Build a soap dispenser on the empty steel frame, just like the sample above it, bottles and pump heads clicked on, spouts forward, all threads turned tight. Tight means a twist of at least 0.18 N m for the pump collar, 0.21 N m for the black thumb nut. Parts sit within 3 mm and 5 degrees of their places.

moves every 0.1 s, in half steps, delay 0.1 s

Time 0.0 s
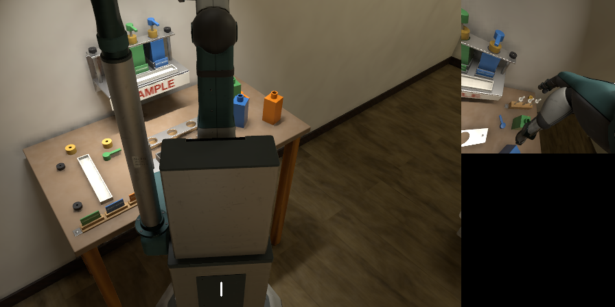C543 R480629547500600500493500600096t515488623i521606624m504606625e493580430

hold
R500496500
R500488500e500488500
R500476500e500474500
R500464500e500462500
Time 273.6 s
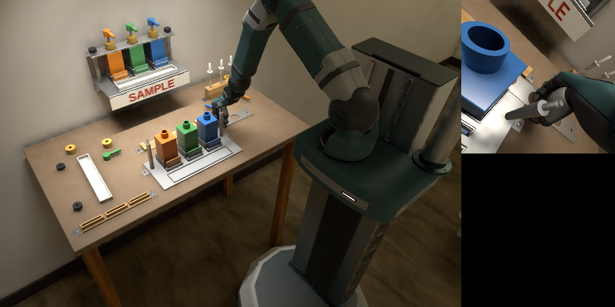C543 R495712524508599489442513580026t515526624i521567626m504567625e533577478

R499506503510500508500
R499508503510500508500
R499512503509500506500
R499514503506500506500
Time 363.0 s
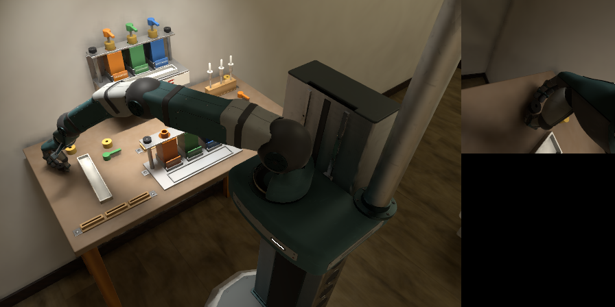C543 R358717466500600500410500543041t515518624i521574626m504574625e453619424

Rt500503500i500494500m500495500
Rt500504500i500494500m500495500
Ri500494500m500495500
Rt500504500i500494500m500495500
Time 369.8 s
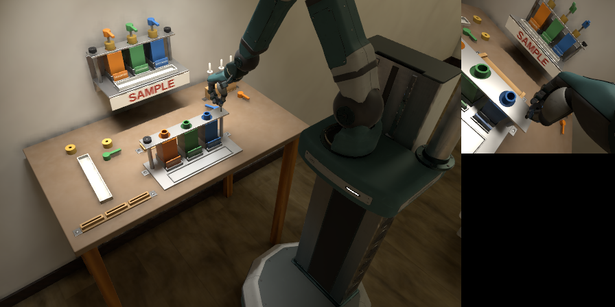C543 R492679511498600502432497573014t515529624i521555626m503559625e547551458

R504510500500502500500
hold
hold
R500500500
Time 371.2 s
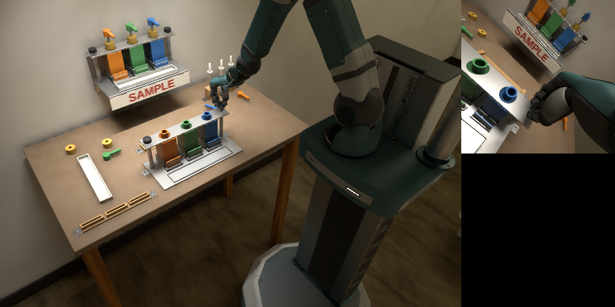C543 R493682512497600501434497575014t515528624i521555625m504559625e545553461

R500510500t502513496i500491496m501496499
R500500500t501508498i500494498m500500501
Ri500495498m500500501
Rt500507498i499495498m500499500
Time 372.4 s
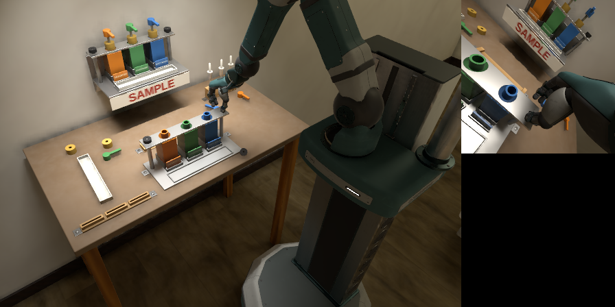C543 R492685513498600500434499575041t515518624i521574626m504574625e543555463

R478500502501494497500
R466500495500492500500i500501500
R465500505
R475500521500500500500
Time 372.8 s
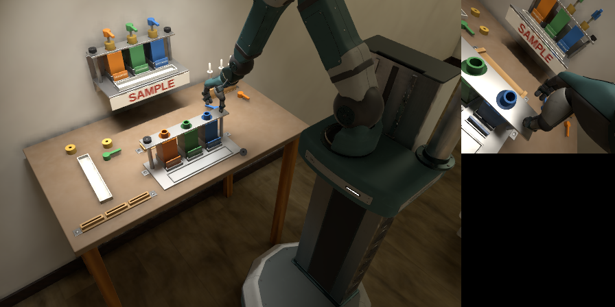C543 R488685514500600500431500572052t515513624i521580625m504580625e541557464

R493500533500504500500
R512500537501508502500
R530500528501508502500
R537500514500508500500
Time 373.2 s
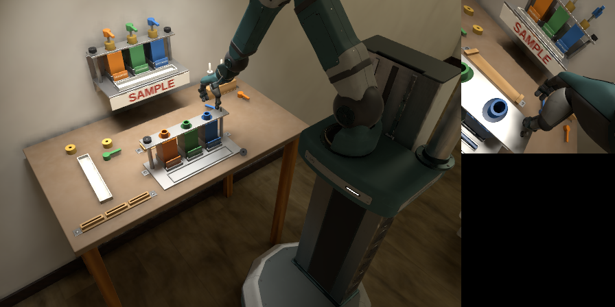C543 R486685521500600500433500574052t515513624i521580625m504580625e540559466

R536498496
R526500478
R507500467500496500500
R488500463500492500500
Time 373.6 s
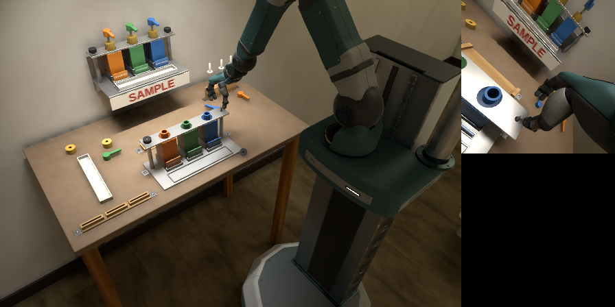C543 R493685520500600500436500577052t515513624i521580625m504580625e543557466

R472500471500490500500
R463500486500492500500
R463500505
R475502521
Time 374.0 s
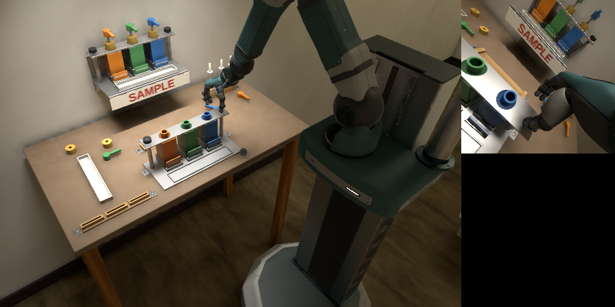C543 R488685514500600500431500572052t515513624i521580625m504580625e541557464

R493500533500504500500
R511500536500508500500
R529500527500508500500
R537500514500508500500
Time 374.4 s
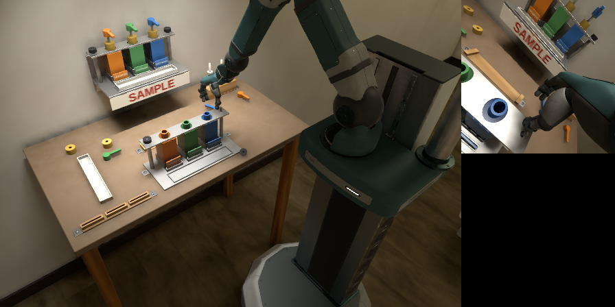C543 R486685521500600500433500574052t515513624i521580625m504580625e540559466

R536498496
R526500478
R507500467500496500500
R489500464500492500500
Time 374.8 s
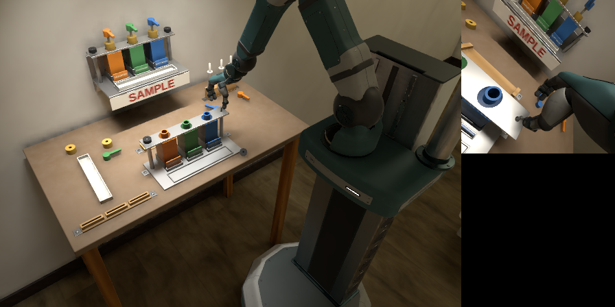C543 R493685520500600500436500577052t515513624i521580625m504580625e543557466

R473500472500490500500
R463500486500492500500
R463500505
R475502521
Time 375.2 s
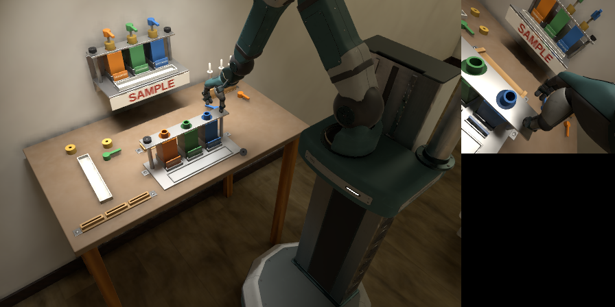C543 R488685515500600500431500572052t515513624i521580625m504580625e541557464

R494500532500504500500
R511500536500508500500
R527500528500508500500
R537500514500508500500
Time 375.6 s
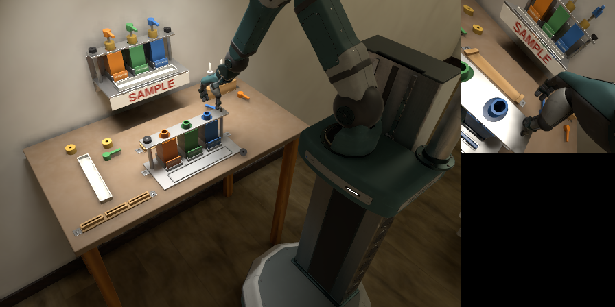C543 R486686521500600500433500574052t515513624i521580625m504580625e540559466

R537498495
R526500478
R507500467500496500500
R487500465500492500500
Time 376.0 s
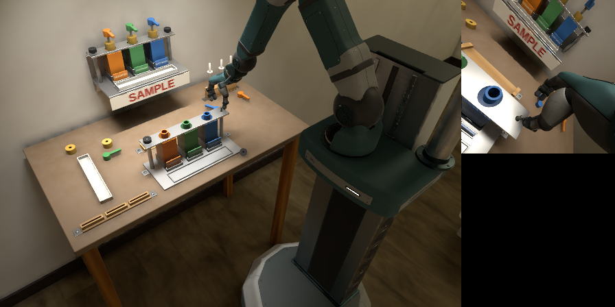C543 R493686520500600500436500577052t515513624i521580625m504580625e543557466

R470500472500490500500
R463500486500492500500
R464500504
R475500521
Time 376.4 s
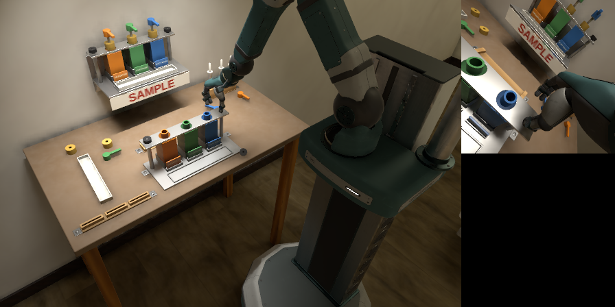C543 R488685515500600500431500572052t515513624i521580625m504580625e541557464

R493500533500504500500
R511500536500508500500
R529500527501508502500
R537500514500508500500
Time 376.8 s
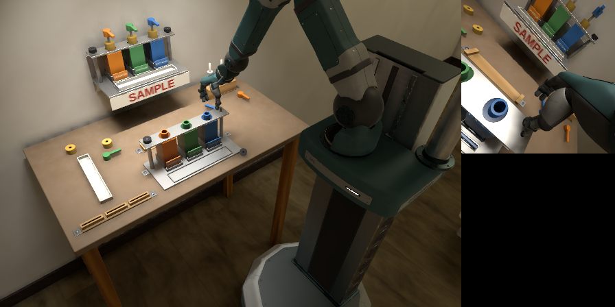C543 R486686521500600500433500574052t515513624i521580625m504580625e540559466

R536498496
R526500478
R507500467500496500500
R489500464500492500500
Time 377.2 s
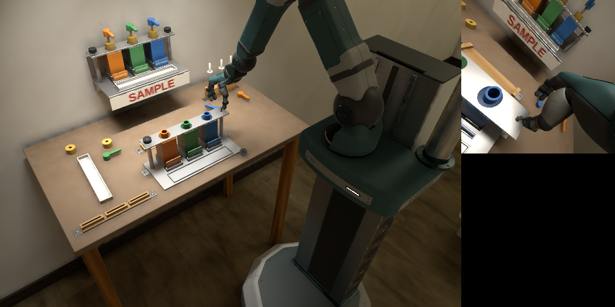C543 R493686520500600500436500577052t515513624i521580625m504580625e543557466

R473500470500490500500
R463500483500492500500
R463500505
R474500522
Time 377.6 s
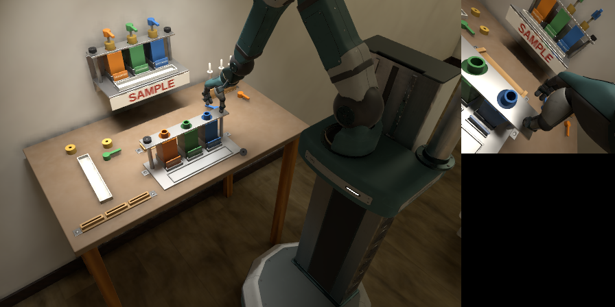C543 R488685514500600500431500572052t515513624i521580625m504580625e541557464

R491500534500504500500
R507500536500506500500
R510500522
hold
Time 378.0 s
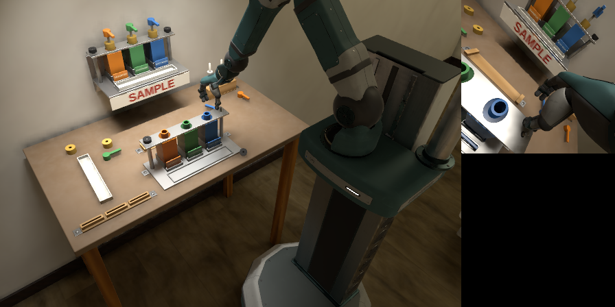C543 R485686520500600500433501574052t515513624i521580625m504580625e540559466

R501498502
hold
R506500501501502502500
R520500506501504502500
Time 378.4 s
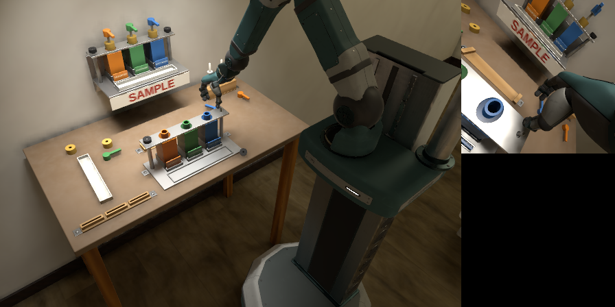C543 R486685521500600500433500574052t515513624i521580625m504580625e540559467

R535500506500506500500
R536500493
R528500477
R509500466500496500500
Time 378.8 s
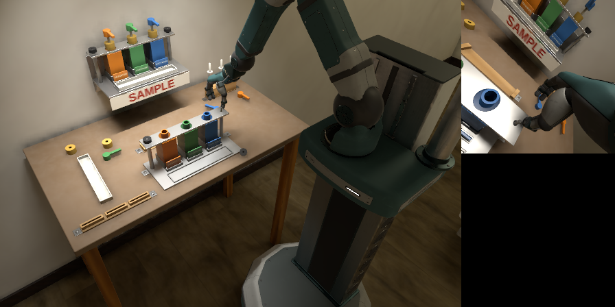C543 R492686521500600500435500576052t515513624i521580625m504580625e543558467

R490500462500492500500
R472500471500492500500
R460500485500492500500
R461500506
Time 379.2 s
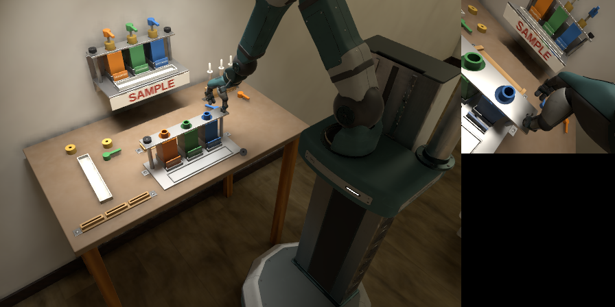C543 R491685515500600500432500574052t515513624i521580625m504580625e542556464

R472500523
R491500534500504500500
R510500538500508500500
R530500528500510500500
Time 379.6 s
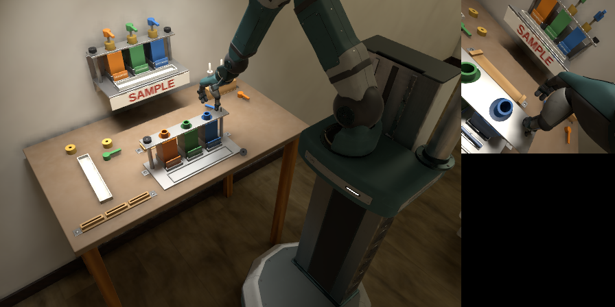C543 R485686519500600500431500573052t515513624i521580625m504580625e540559465

R539498513500508500500
R539498494
R528500477
R509500466500496500500
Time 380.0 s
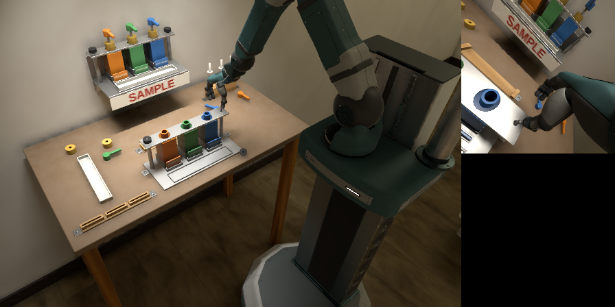C543 R492685521500600500435500576052t515513624i521580625m504580625e543558467

R494500461502490499500
R500500460507482493500
R512498466511474488500
R508498479515470486500
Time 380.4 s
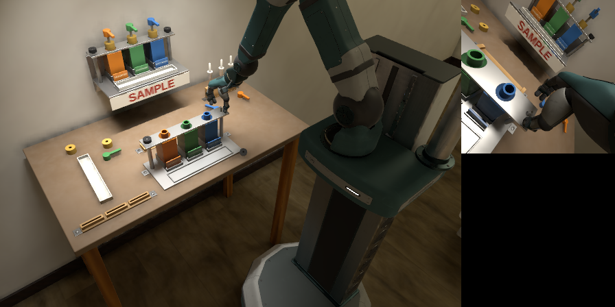C543 R493685514502600503430499571052t515513624i521580625m504580625e543555463

R501500490517470486500
R497502495517470486500
R498502494519470488500
R498502494520470490500
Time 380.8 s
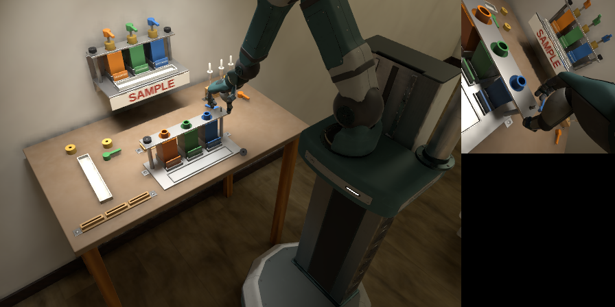C543 R494685511510598516415500553052t515513624i521580625m504580625e543555461

R500502496520474490500
R501500497511484495500
hold
R500500500500500500500
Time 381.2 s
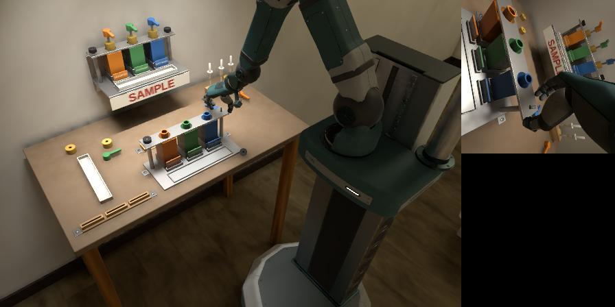C543 R494685511512594531407500537052t515513624i521580625m504580625e542555461

hold
Rt500506500i500495500m500495500
hold
Ri500495500m500495500
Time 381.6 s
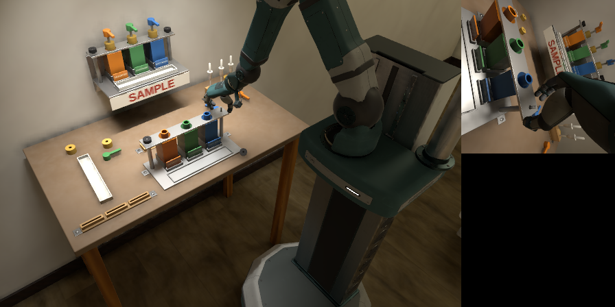C543 R494685511512594531407500537048t515515624i521578625m504578625e542555461

Rt500504500i500501500m500495500
Rt500504500i500501500m500495500
Rm500495500
Rt500504500m500495500
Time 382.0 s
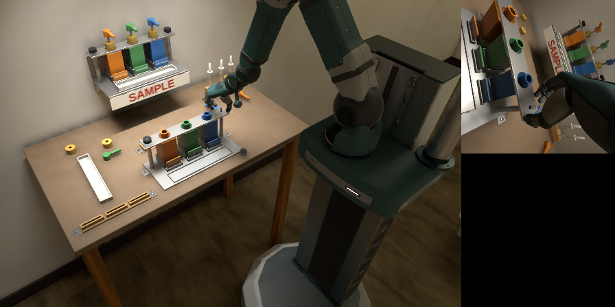C543 R494685511512594531407500537039t515520624i521578625m504572625e542555461

Rt500504500m500495500
Rm500495500
Rt500504500m500495500
Rt500504500m500495500
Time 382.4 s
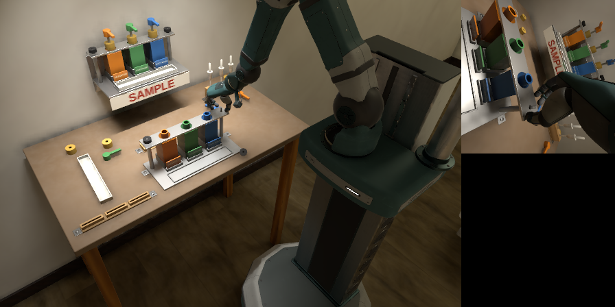C543 R494685511512594531407500537032t516524624i521578625m504566625e542555461

Rm500495500
Rt499504500m500495500
Rt499504500m500495500
Rt500504500m500495500
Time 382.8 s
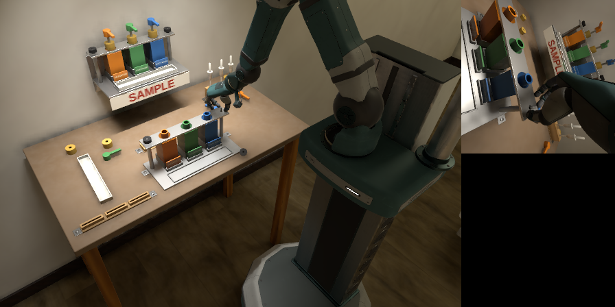C543 R494685511512594531407500537025t515529624i521578625m504559626e542555461

Rt500504500m500494500
Rt500504500m500494500
Rt500504500m500495500
Rt500504500
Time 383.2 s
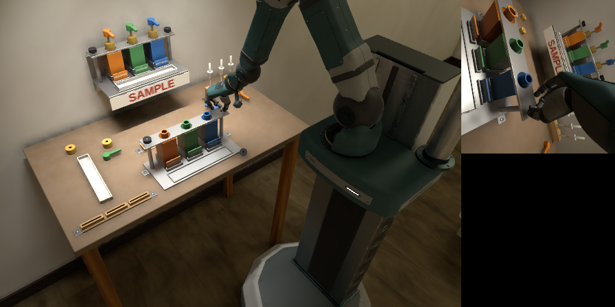C543 R494685511512594531407500537017t515534624i521578625m504552626e542555461

Rt500504500
Rt500504500
Rt500502499i500498500m500498499
Rt501511495i500491499m500495497
Rt502520491i499485498m500493496
Rt502524490i499483497m500493496
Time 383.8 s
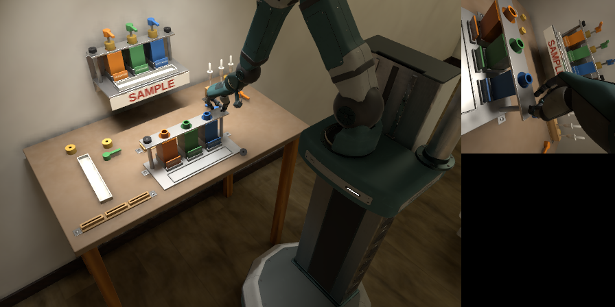C543 R494685511512594531407500537011t516537624i521578625m504549625e542555461

Ri500483497
R497498499497502499500i500482496m501498500
R497498502487516506500t501520491m501498499
R496498505477532512500
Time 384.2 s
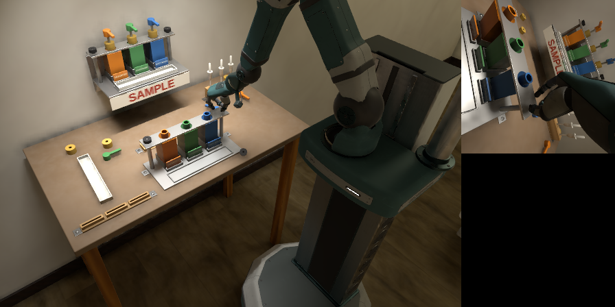C543 R495686511512595530408500538005t516540623i520578626m504543622e542555461

R497496507474538514500
R497496507475540516500t501521491
R497498507477540520500
R496498509480540520500t501520491m500497499
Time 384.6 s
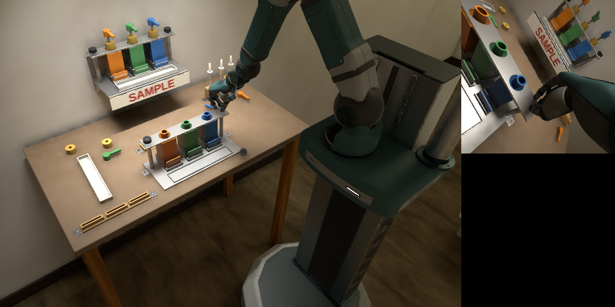C543 R495686511508599510421500561000t517542622i520564623m505542621e544555462

R496498509481540522500t501520491i500498500m500497500
R498498511482542524500
R504500507482542524500t498512494i500496499m500504502
R508502505486540526500i500494499
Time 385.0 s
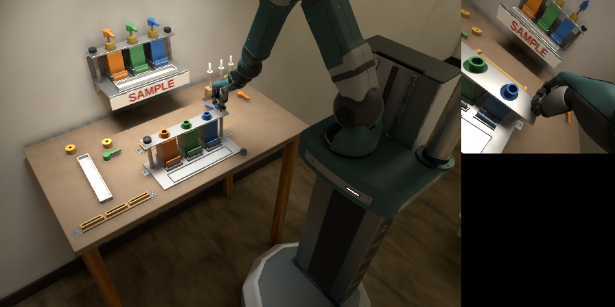C543 R494685511492600495443500582000t520553619i520563623m505537619e544555463

R507502503488538526500
R507502503490534525500
R505502504494522516500i500493498
hold
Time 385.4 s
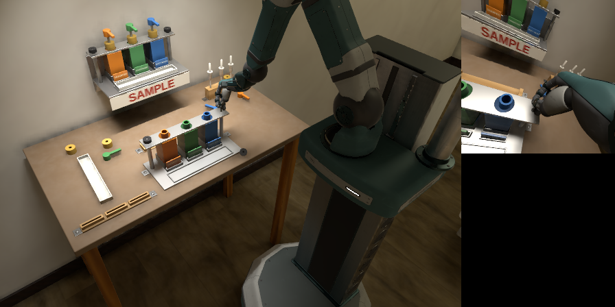C543 R495685512471595491468500595000t519555618i520564624m505539619e545555464

Rt499506498i500495499m500504502
Rt499508496i500493498m500502501
Rm500503501
Rt498495501i500499500m499512504
